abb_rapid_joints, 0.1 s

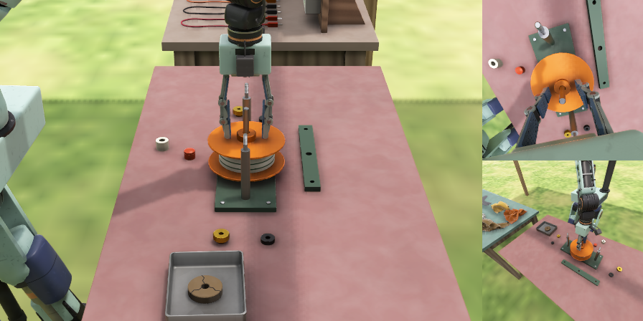R joints -12 41 25 101 -24 43 -45, 468 253 107, 1 0 -100, 100 6 1, 61. Torso joints 395. Base. Camera 570 -1074 805, -7 86 -50, 100 8 -1
MoveAbsJ [-11.8,41.0,24.6,100.9,-24.2,43.1,-44.6], vmax, fine, tool0;
g_MoveTo 60.5;
Set_torso [394.6];
Set_base [0.0,0.0,0.0];

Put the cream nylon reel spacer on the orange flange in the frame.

MoveAbsJ [-11.4,40.2,25.0,100.9,-23.8,43.9,-44.9], vmax, fine, tool0;
Set_base [-0.1,-0.1,0.0];
